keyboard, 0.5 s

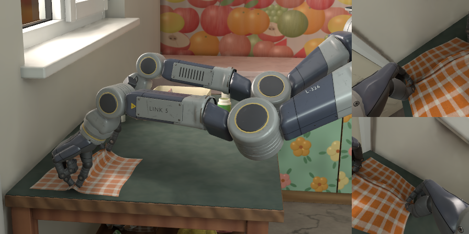R -177 460 1414, -2 99 -13, -98 0 19, 0, tips 15 38 124, 17 53 124, 7 45 63, -10 43 56, -22 42 51. L -221 483 1222, 3 99 13, 98 0 -19, 0, tips 16 -41 122, 16 -58 124, 6 -45 63, -10 -43 56, -22 -42 51. Base. Camera 1278, 0 26 97, 100 0 0

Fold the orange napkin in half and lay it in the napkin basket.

R> r2 L> r8 thumb 0 -1 0 index 0 1 -1
